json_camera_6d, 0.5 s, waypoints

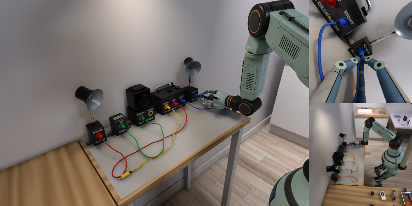R 263 -32 1002, -58 -16 80, 61 -74 29, 1, tips 0 -9 149, 7 4 149, -7 5 149. Base. Camera 494, -6 -89 -46
{"arm": {"position": [0.263, -0.032, 1.002], "rotation": [-0.547, -0.649, -0.528, 0.606, -0.743, 0.286], "gripper": 0.001, "thumb": [0.000, -0.009, 0.149], "index": [0.007, 0.004, 0.149], "middle": [-0.007, 0.005, 0.149]}, "base": [0.000, 0.000, 0.000]}

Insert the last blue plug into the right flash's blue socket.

{"arm": {"position": [0.253, -0.036, 1.013], "rotation": [-0.547, -0.648, -0.529, 0.605, -0.743, 0.286], "gripper": 0.054, "thumb": [0.000, 0.027, 0.121], "index": [-0.033, -0.019, 0.106], "middle": [0.035, -0.020, 0.105]}, "base": [0.000, 0.000, 0.000]}
